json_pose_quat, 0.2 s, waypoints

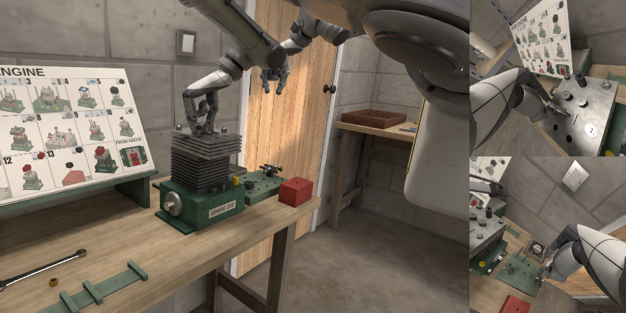R 592 -248 353, 0 0 -100, 100 -1 0, 12, tips 15 30 134, 16 70 136, 7 47 79, -11 44 71. L 611 17 259, 0 0 -100, -57 -82 0, 1, tips 16 -38 134, 17 -62 136, 7 -49 68, -11 -46 60. Base. Camera 42 512 422, 64 -71 -29, -73 -68 6
{"right": {"position": [0.592, -0.248, 0.353], "rotation": [0.000, 0.710, 0.704, 0.002], "gripper": 0.012, "thumb": [0.015, 0.030, 0.134], "index": [0.016, 0.070, 0.136], "middle": [0.007, 0.047, 0.079], "ring": [-0.011, 0.044, 0.071]}, "left": {"position": [0.611, 0.017, 0.259], "rotation": [0.001, -0.953, 0.301, 0.000], "gripper": 0.001, "thumb": [0.016, -0.038, 0.134], "index": [0.017, -0.062, 0.136], "middle": [0.007, -0.049, 0.068], "ring": [-0.011, -0.046, 0.060]}, "base": [0.000, 0.000, 0.000]}

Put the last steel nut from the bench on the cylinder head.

{"right": {"position": [0.593, -0.248, 0.353], "rotation": [-0.002, 0.711, 0.703, 0.002], "thumb": [0.015, 0.030, 0.135], "middle": [0.007, 0.047, 0.080], "ring": [-0.011, 0.043, 0.071]}, "left": {"position": [0.612, 0.017, 0.257], "rotation": [-0.002, -0.870, 0.493, -0.001], "gripper": 0.000, "thumb": [0.018, -0.050, 0.131], "index": [0.019, -0.050, 0.131]}}
